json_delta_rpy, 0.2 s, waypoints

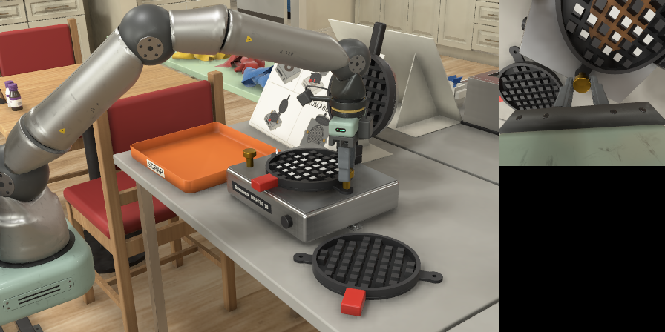R 589 -310 114, 0 0 -100, 82 57 0, 28. Camera -157 -1135 607, 49 78 -40, 83 -55 -4

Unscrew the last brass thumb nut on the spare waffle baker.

{"arm": {"grip": 0.32}}
